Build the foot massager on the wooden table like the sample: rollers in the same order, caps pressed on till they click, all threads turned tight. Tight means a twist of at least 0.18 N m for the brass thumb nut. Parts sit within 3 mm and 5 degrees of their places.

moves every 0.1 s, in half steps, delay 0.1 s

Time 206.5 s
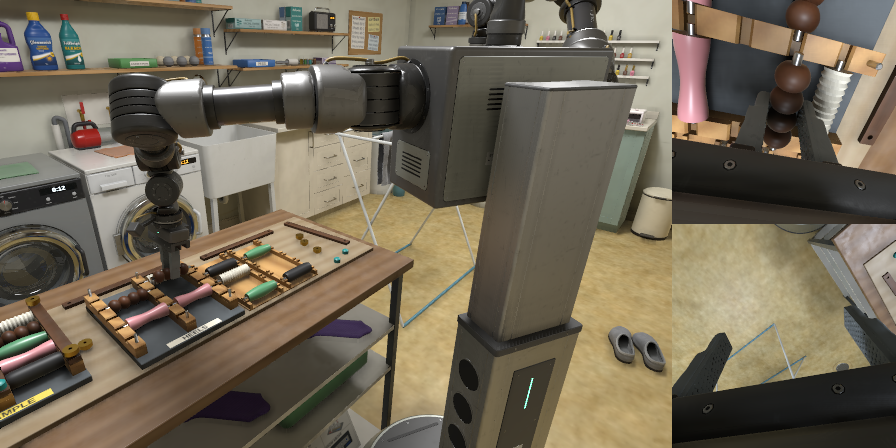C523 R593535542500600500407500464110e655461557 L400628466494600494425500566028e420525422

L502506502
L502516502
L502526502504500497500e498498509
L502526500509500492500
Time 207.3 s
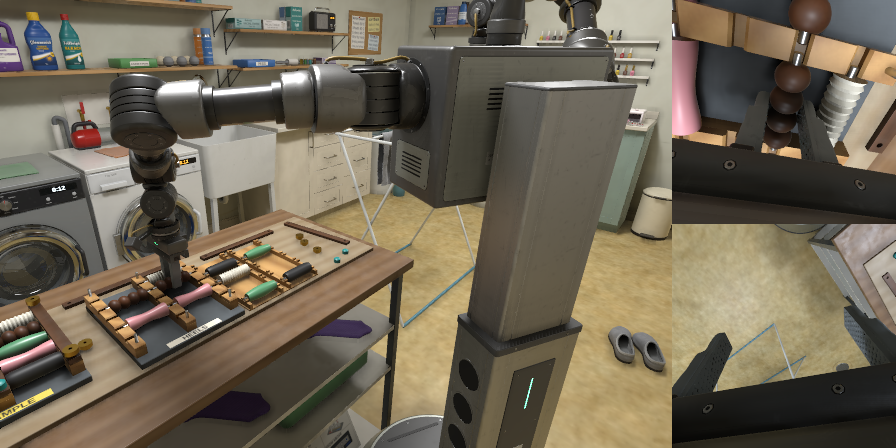C523 R593535541500600500407500464110e655461557 L400635466500600500425500566028e420526422

hold
L500498500
hold
hold
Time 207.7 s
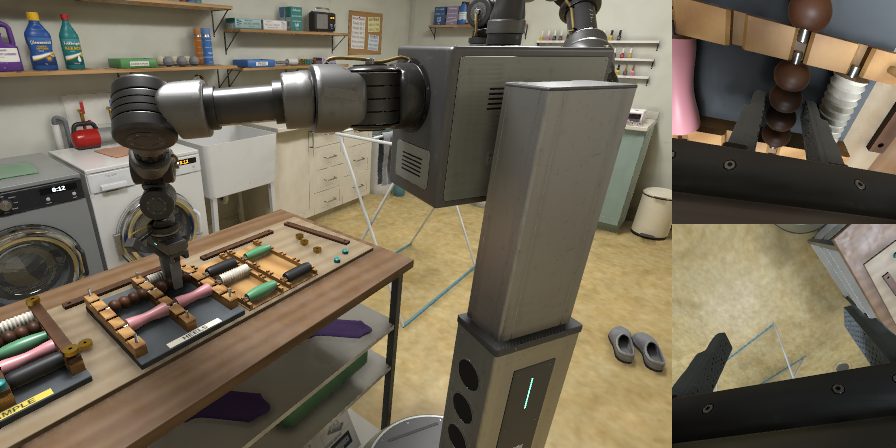C523 R593535542500600500407500464110e655461557 L400635466500600500425500566035e420526423

hold
hold
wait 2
L500480500
L500460500
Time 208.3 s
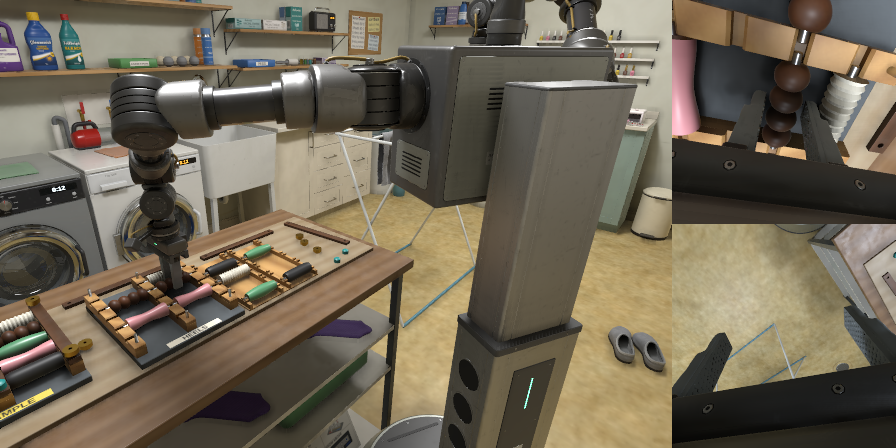C523 R593535542500600500407500464110e655461557 L400635466500600500425500566035e420526422

L500448500
L507450503500500500509
L528460527
L552474554
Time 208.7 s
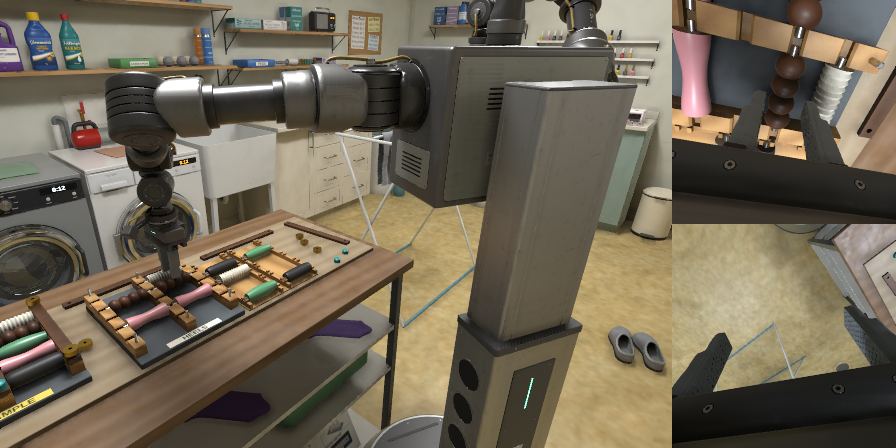C523 R593535542500600500407500464110e655461557 L401625466500600501425499566043e421524418

L569488576498500500500
L574498581
L576506578
L570514571
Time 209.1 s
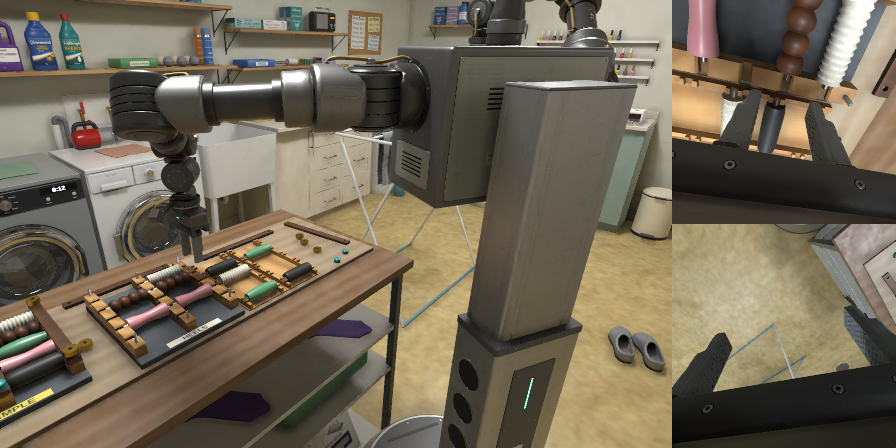C523 R593535542500600500407500464110e655461557 L414623481499600500425500566044e419524430

L549524551
L528530529e499506545
L513522512
hold
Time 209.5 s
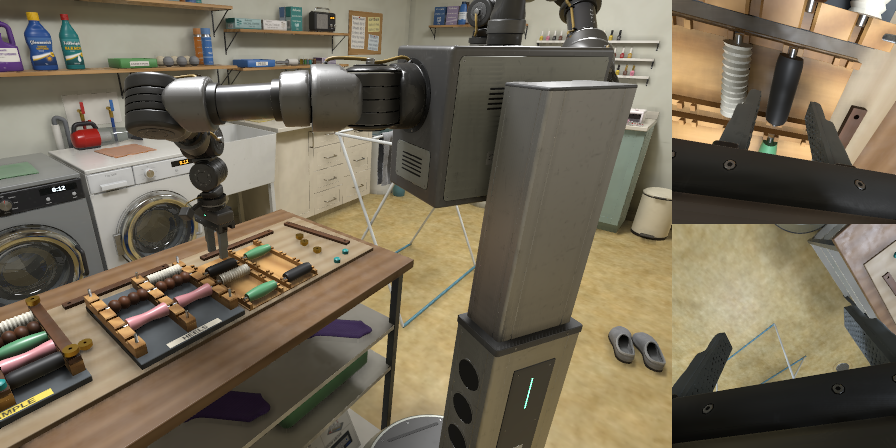C523 R593535542500600500407500464110e655461557 L423627490500600500425500566044e419525439

hold
hold
L500500500
L500510500
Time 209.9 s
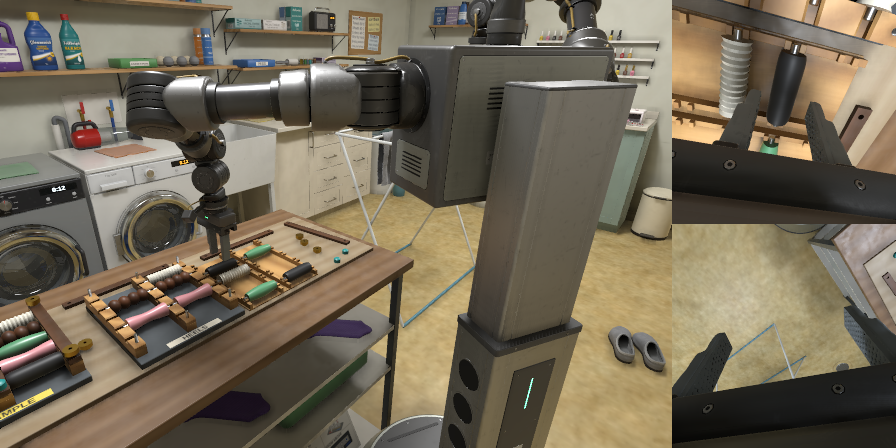C523 R593535542500600500407500464110e655461557 L423628490500600500425500566044e419525439

L500528500
L500542500
L500548500
L500540500
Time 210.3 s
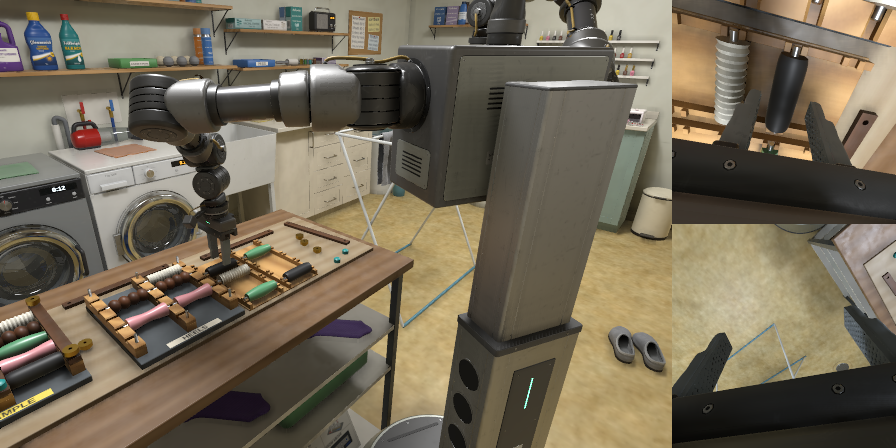C523 R593535542500600500407500464110e655461557 L423633490500600500425500566044e419527441

L500524500
L500508500
L500502500
hold
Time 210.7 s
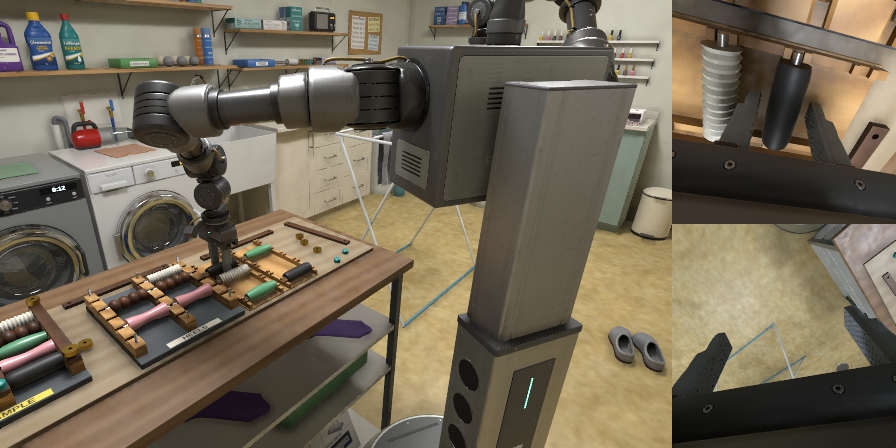C523 R593535542500600500407500464110e655461557 L423638490500600500425500566044e419530443

L500500500500502500460
L500500500500502500460
L500500500500500500460
L500500498500500500465
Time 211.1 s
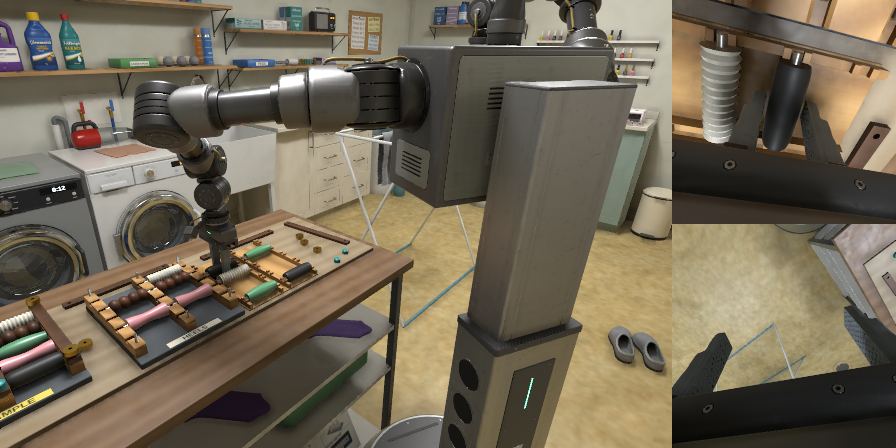C523 R593535542500600500407500464110e655461557 L423638490500600500425500567025e419530443

hold
hold
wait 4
L500476500
L499450496
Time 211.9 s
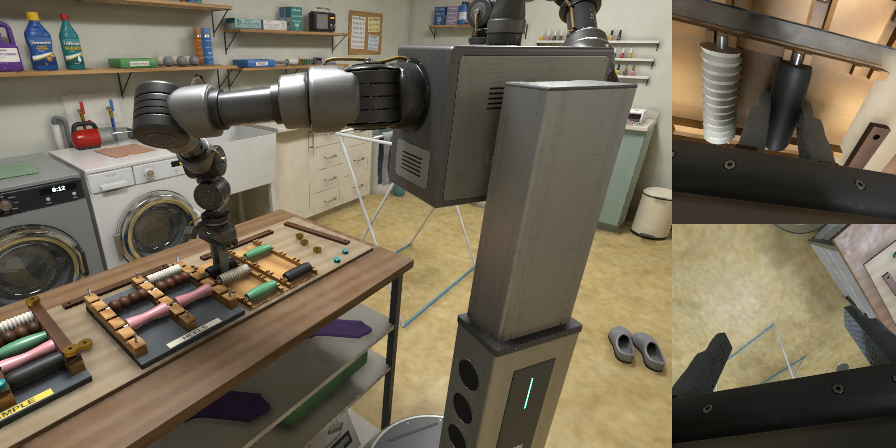C523 R593535542500600500407500464110e655461557 L423638490500600500426500567025e419529442

L496428478
L492424453
L484442422
L478468396500498500500
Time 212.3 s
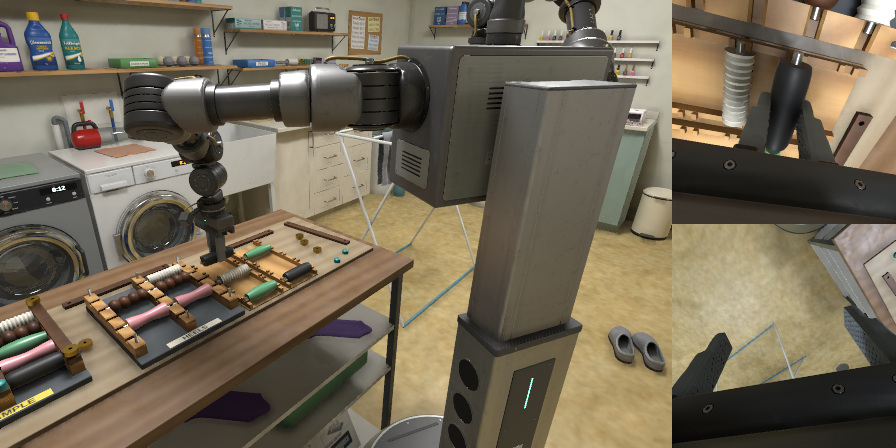C523 R593535542500600500407500464110e655461557 L422625484500600500426499567025e419524429

L474488383
L473496379
L473500381496500503500
L475500379495500505500e539502402
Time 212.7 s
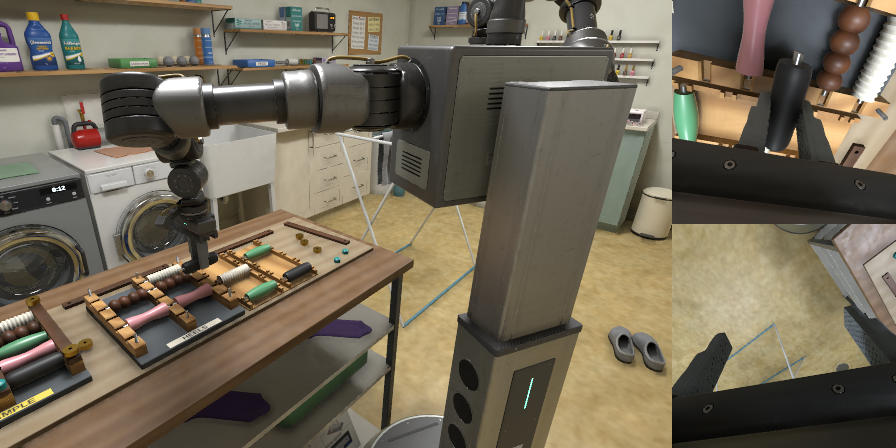C523 R593535542500600500407500464110e655461557 L417622464500600500425499566025e423524411

L473500381493500506500e540506410
L473502381493500506500
L474506385493500506500
L476514393495500505500
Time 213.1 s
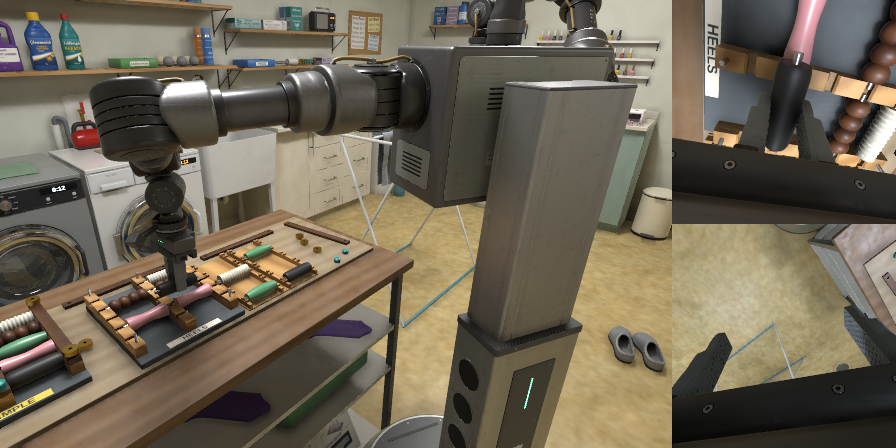C523 R593535542500600500407500464110e655461557 L411623437496600496425500566025e433524389

L483524420
L490532453498500502500
L496524480
hold
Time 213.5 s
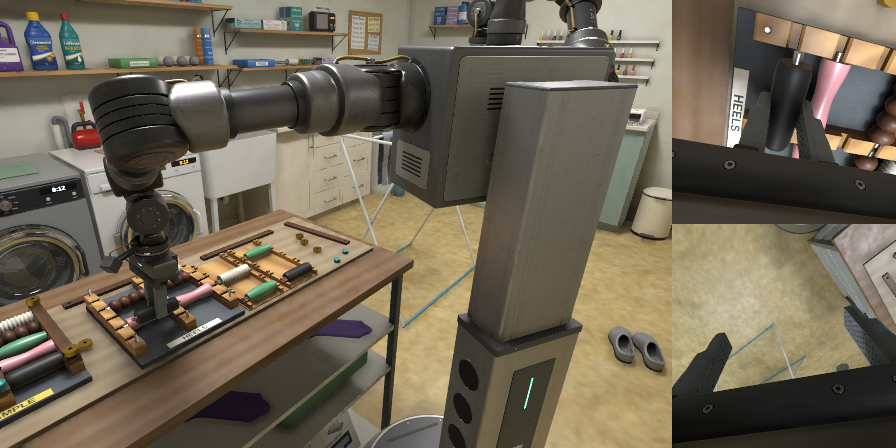C523 R593535541500600500407500464110e655461557 L408628423494600494425500566025e436523384

hold
hold
hold
L502510502
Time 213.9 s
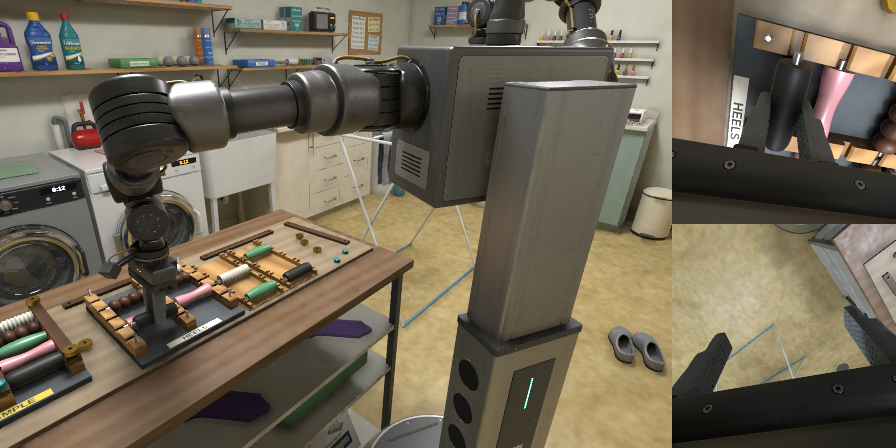C523 R593535542500600500407500464110e655461557 L408628423494600494425499566025e436523384

L503522504e494512511
L501528504505500495500
L498524500510500490500
L500520500511500492500
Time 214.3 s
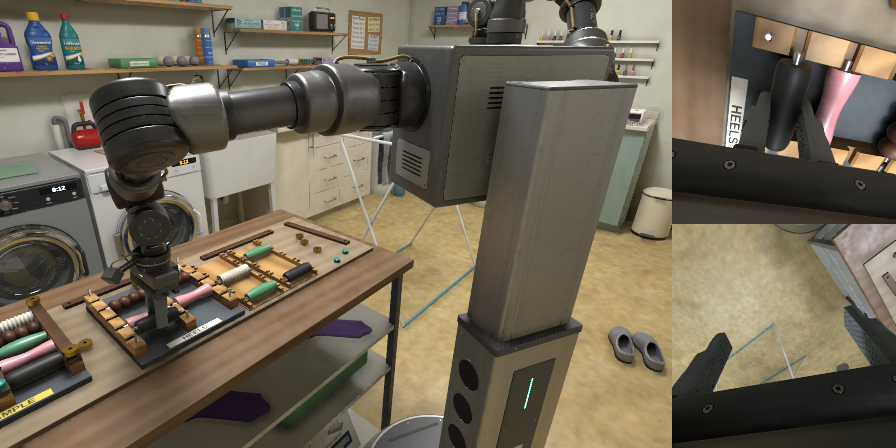C523 R593535542500600500407500464110e655461557 L408633423496600496425500566025e436525385

L500512498507500494510
L500506500
hold
hold
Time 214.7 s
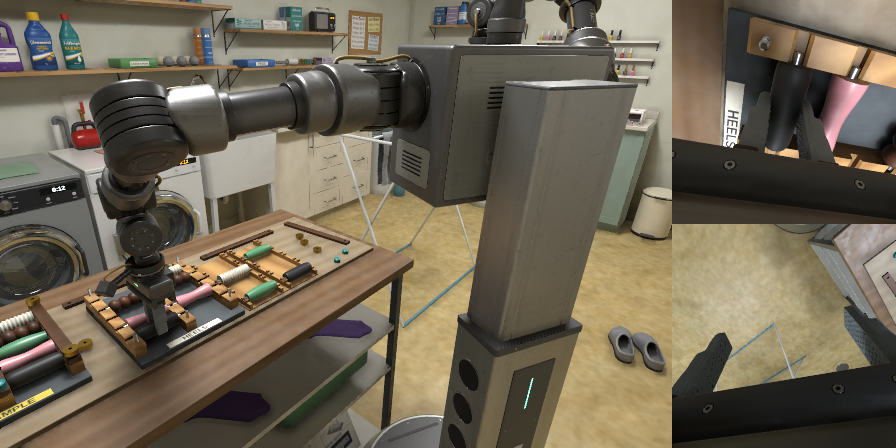C523 R593535542500600500407500464110e655461557 L408635423500600500425500566025e435525385

hold
hold
hold
hold
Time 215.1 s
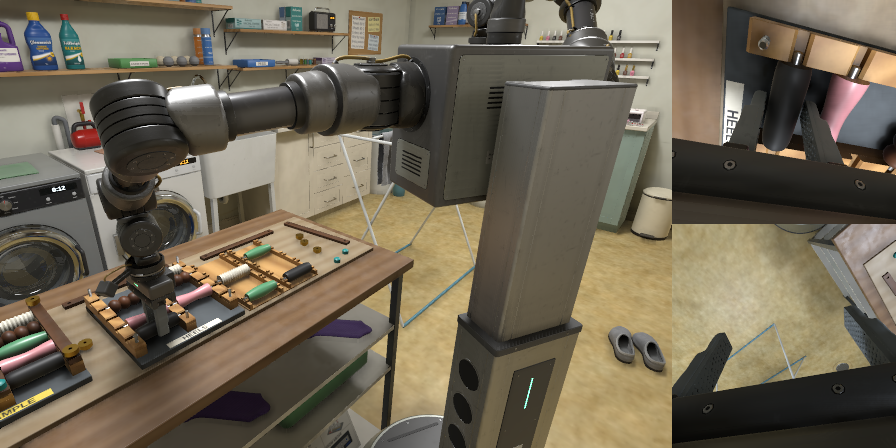C523 R593535542500600500407500464110e655461557 L408635423500600500425500566035e435525385

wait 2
L500480500
L500460500
L502448500
L507450503500500500509
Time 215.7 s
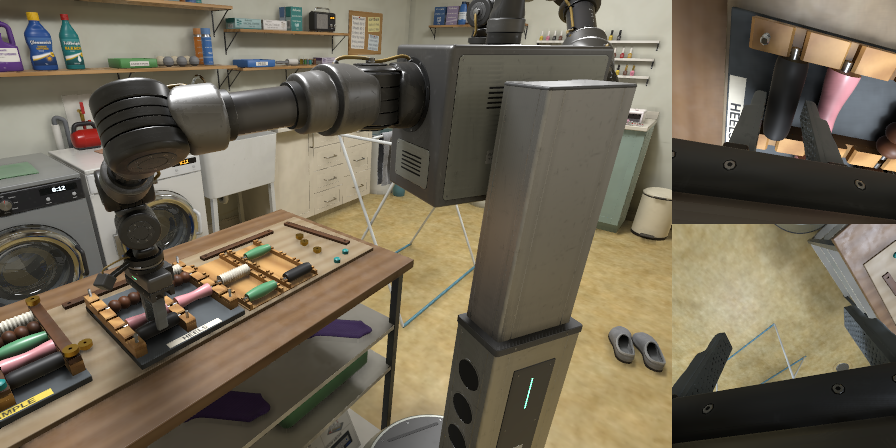C523 R593535542500600500407500464110e655461557 L408629423500600500425500566035e437524382

L530460526
L556474552e498504502
L576488570
L582494579
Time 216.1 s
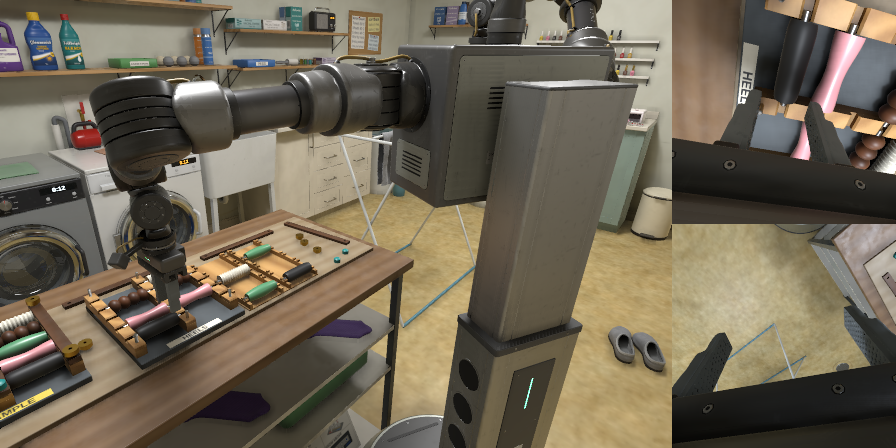C523 R593535542500600500407500464110e655461557 L417623431499600500425499566044e437524382

L586498578
L586500578
L586500578
L586500578
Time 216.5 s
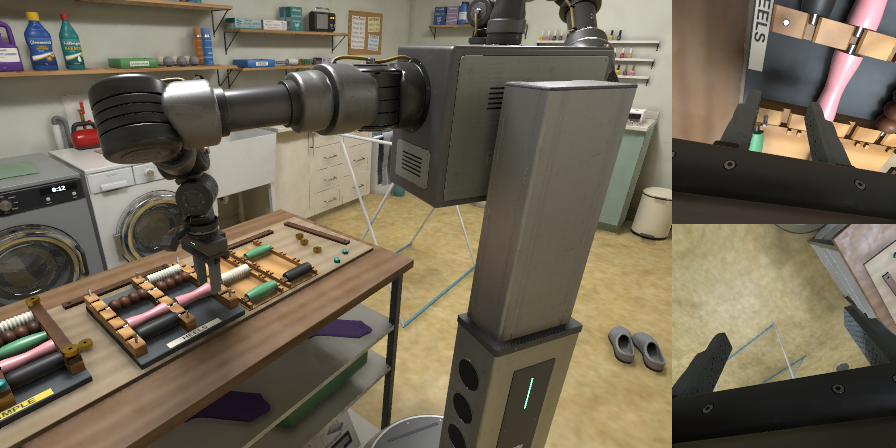C523 R593535542500600500407500464110e655461557 L434623447499600500425499566044e430523394

L586500580
L583500583
L574500589
L567500594e471504653
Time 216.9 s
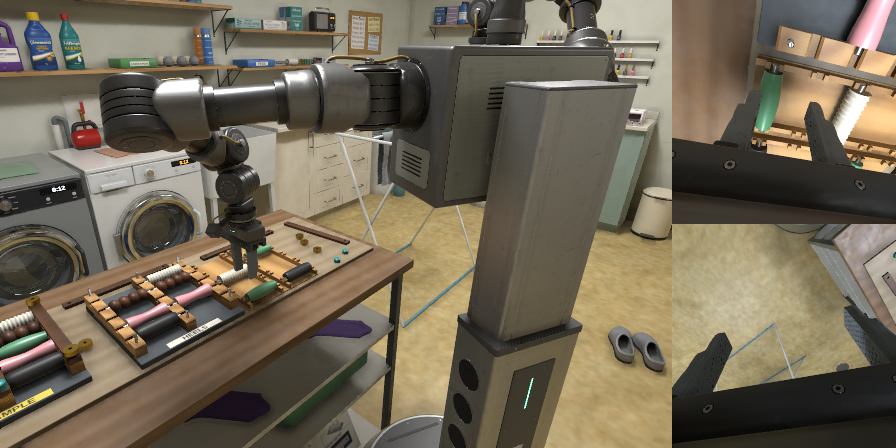C523 R593535542500600500407500464110e655461557 L450623464500600500425499566044e421525418

L565500595
L570500590
L584506568
L589512545
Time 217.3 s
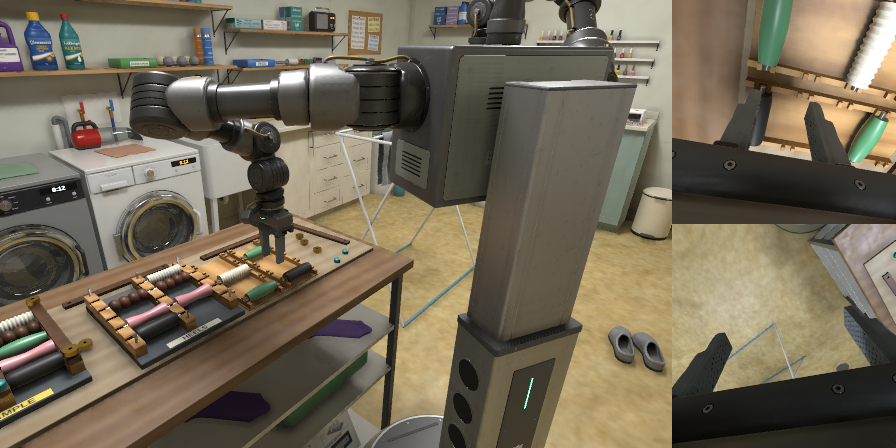C523 R593535542500600500407500464110e655461557 L465623481500600500425500566044e420527450

L568522525
L542528516
L518522507
hold
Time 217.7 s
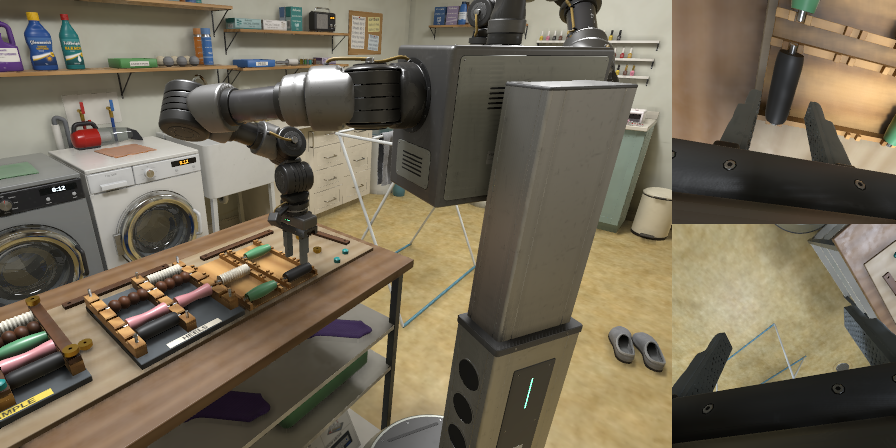C523 R594535542500600500407500464110e655461557 L475627485500600500425500566044e423531464

hold
hold
hold
L500518500e503506504
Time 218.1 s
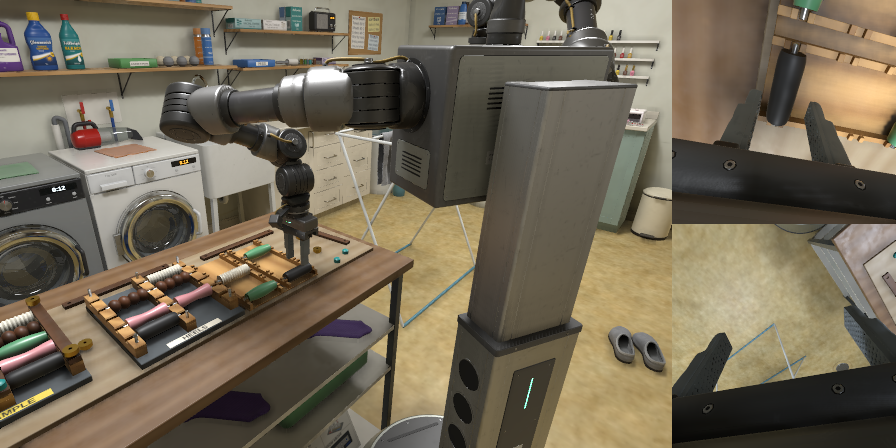C523 R593535542500600500407500464110e655461557 L475628485500600500425500566044e423532465

L498538500
L498548498
L498544498
L500532500
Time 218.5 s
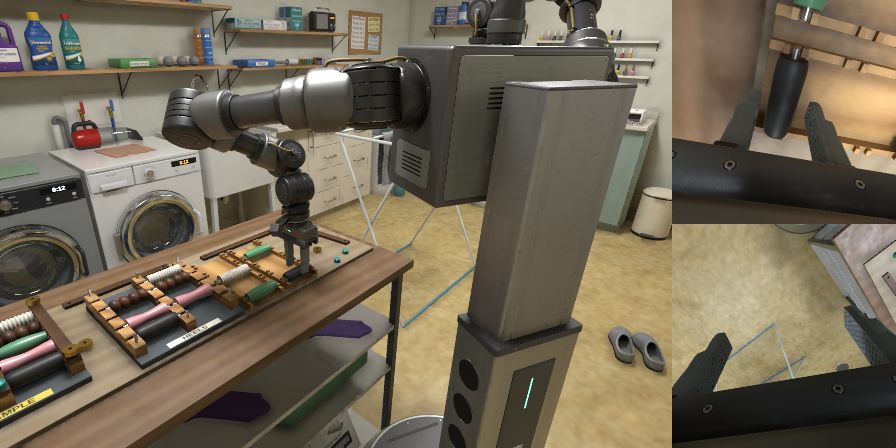C523 R593535542500600500407500464110e655461557 L474636485500600500425500566044e424537465

L500518500
hold
hold
hold
L500500500500500500460
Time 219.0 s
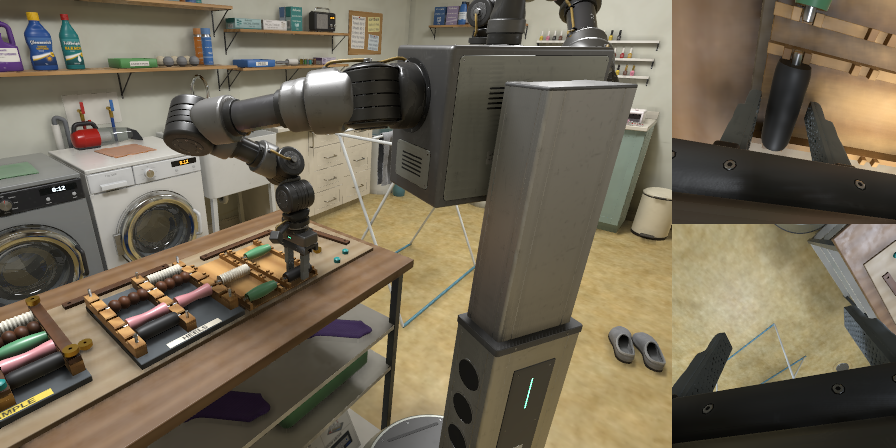C523 R593535542500600500407500464110e655461557 L474638485500600500425500566044e424538465

L500500500500500500460
L502500500500500500460
L502500500500500500465
hold
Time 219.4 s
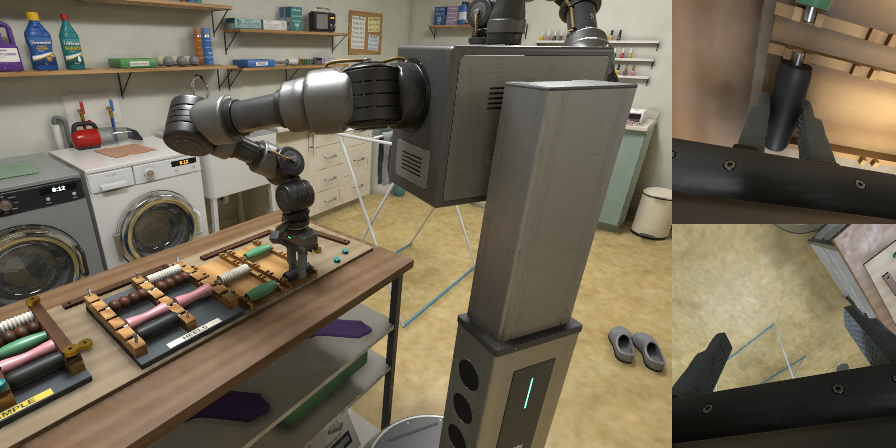C523 R593535542500600500407500464110e655461557 L475638485500600500425500566025e424538465

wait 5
L500476500
L496452499
L480430492
L457426482
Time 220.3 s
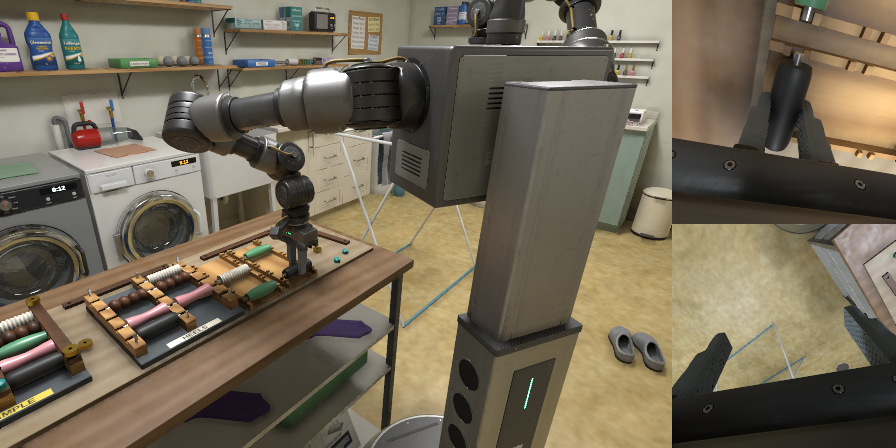C523 R593535542500600500407500464110e655461557 L474632485500600500425500566025e423533463

L430444468
L412468451
L413488426
L425496414
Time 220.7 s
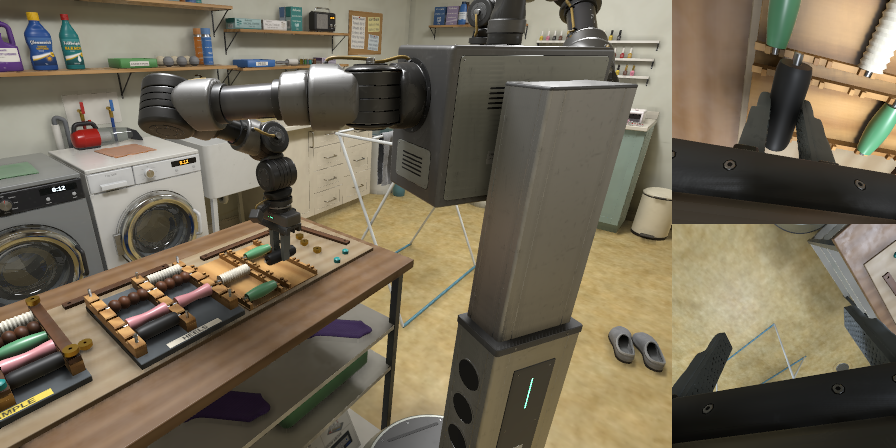C523 R593535542500600500407500464110e655461557 L460623477500600500425500566025e419526437

L428498409497500505500
L425498414495500505500
L420498421493500506500
L415502424493500506500
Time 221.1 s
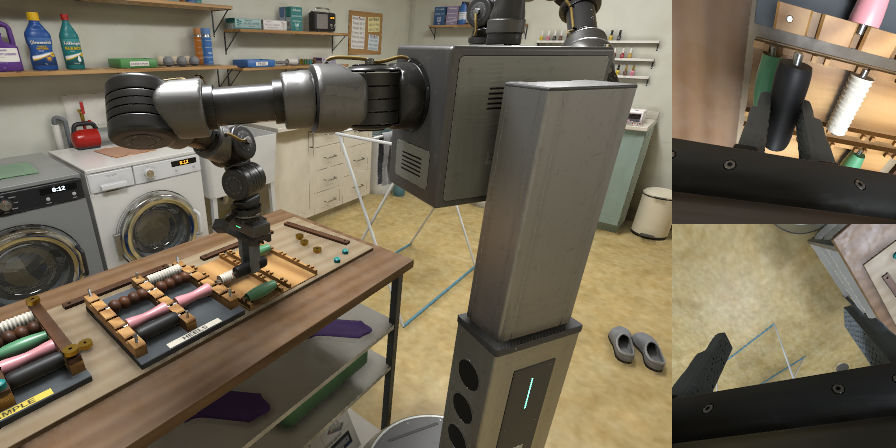C523 R593535542500600500407500464110e655461557 L445622460499600498425500566025e423524410

L413508426493500508500e532498418
L421516433493500508500e526504437
L441524451
L465530470
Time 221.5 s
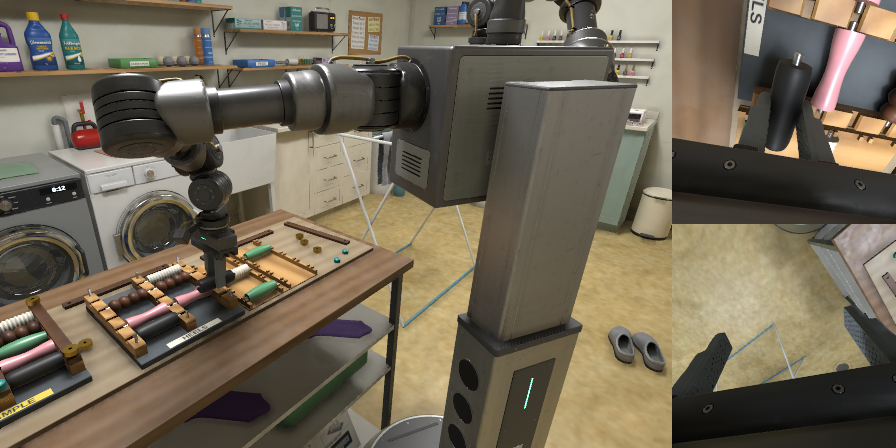C523 R593535542500600500407500464110e655461557 L429625445495600494425500566025e428524397

L485522487
hold
L500500500
hold
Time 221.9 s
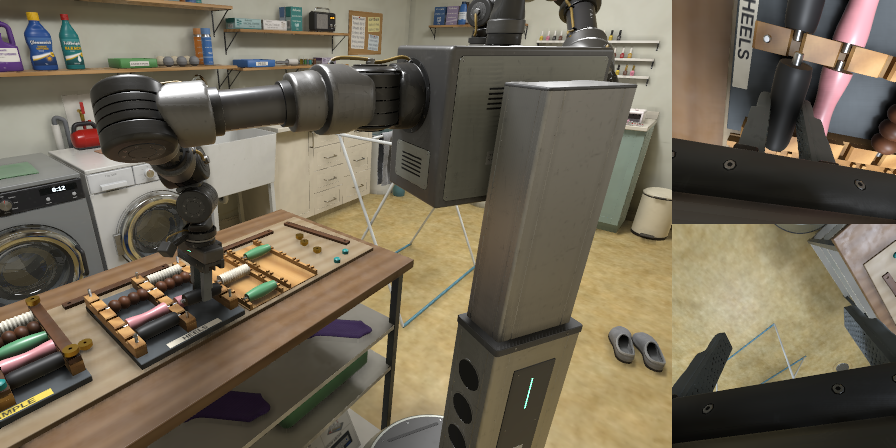C523 R593535542500600500407500464110e655461557 L426628443494600493425500566025e428524397

hold
L502510502
L505522503
L505528503505500495500
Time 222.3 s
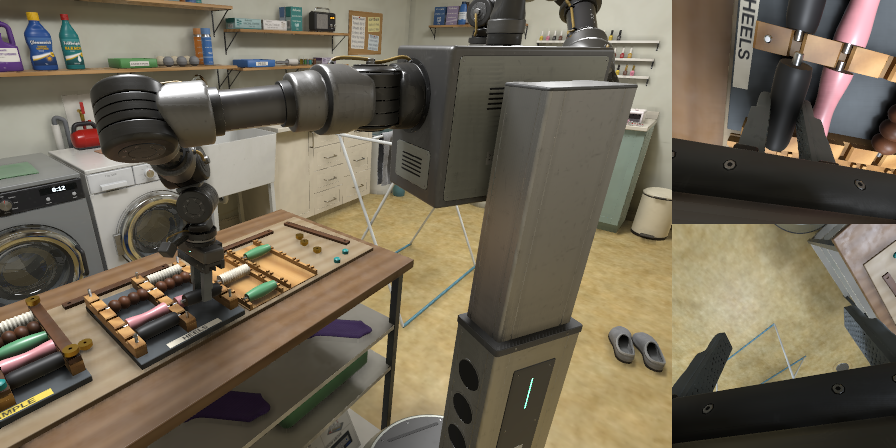C523 R593535542500600500407500464110e655461557 L426630443494600494425500566025e428524399

L502526502512500489500
L500518500512500489500
L500512500507500494510
L500506502
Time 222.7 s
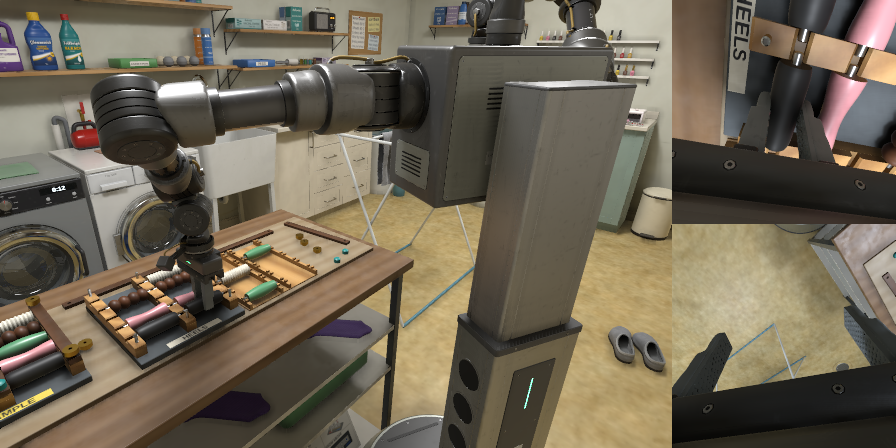C523 R593535541500600500407500463110e655461557 L426634443500600500425500566025e428524397

hold
L500500502
hold
hold
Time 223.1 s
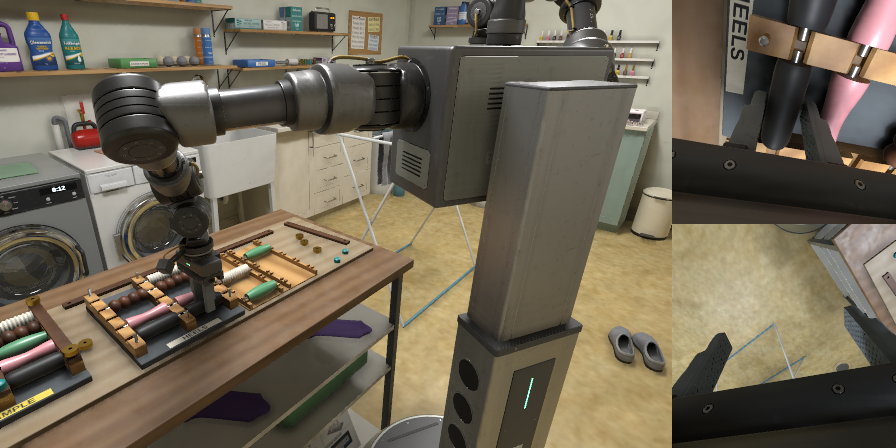C523 R593535542500600500407500464110e655461557 L426635443500600500425500566035e428525397

hold
hold
hold
L500480500
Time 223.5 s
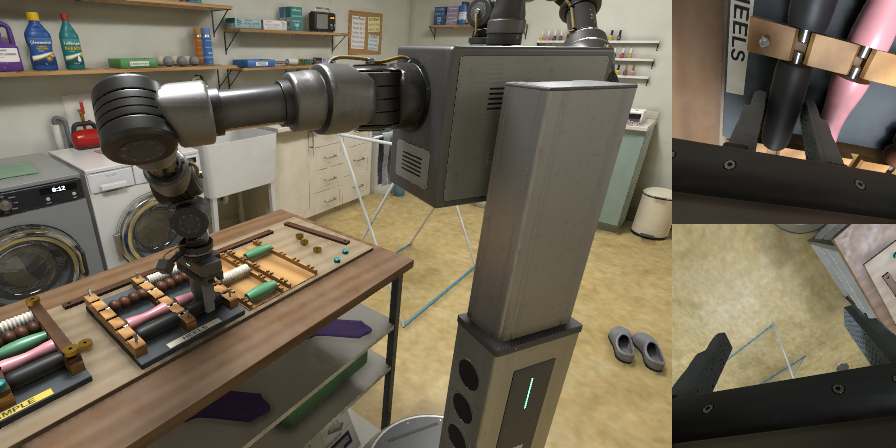C523 R593535542500600500407500464110e655461557 L426635443500600500425500566035e428525397

L500460498
L502448498
L507450503500500500509
L533460522
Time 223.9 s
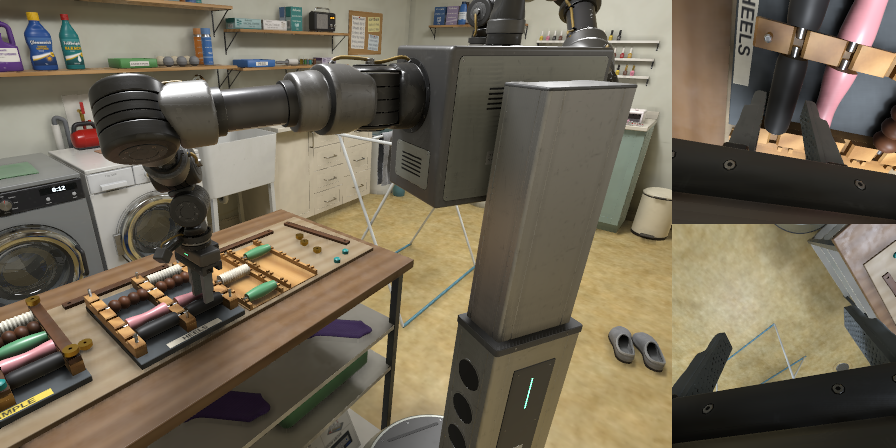C523 R593535542500600500407500464110e655461557 L426626443500600500425500566035e431524392

L562474544
L586488560
L591498563
L590506561
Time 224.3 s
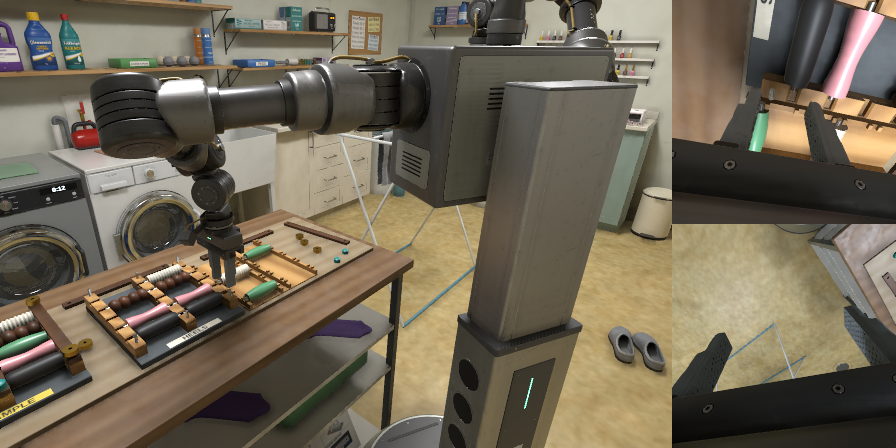C523 R593535542500600500407500464110e655461557 L441623453499600500425500566044e426524402

L583512556
L563522540
L539528522
L518522508
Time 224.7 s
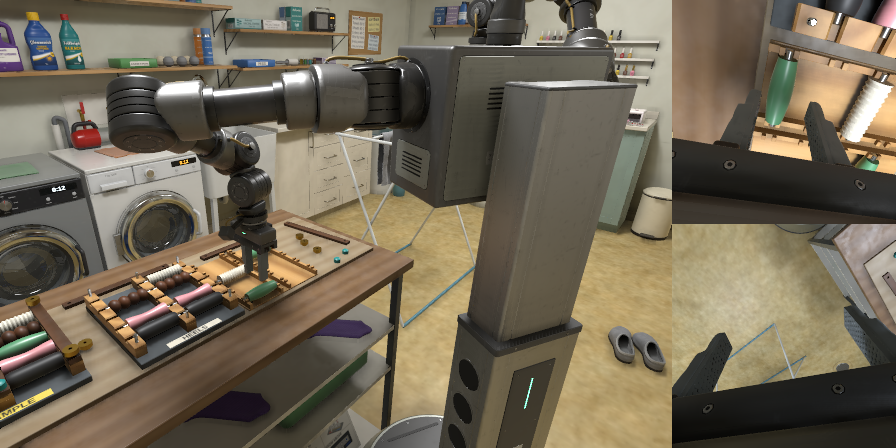C523 R593535542500600500407500464110e655461557 L454627462499600500425500566044e421527421

hold
hold
hold
hold
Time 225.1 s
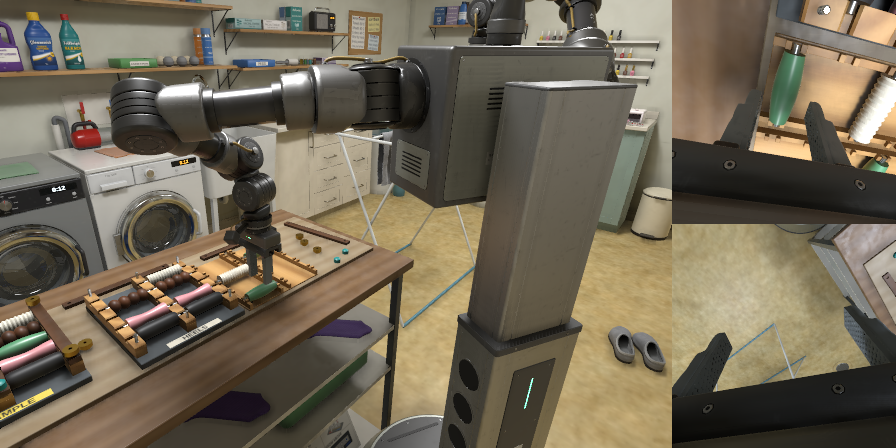C523 R593535542500600500407500464110e655461557 L455628462500600500425500566044e421527422

L498518502
L498538500
L498550500
L498546500
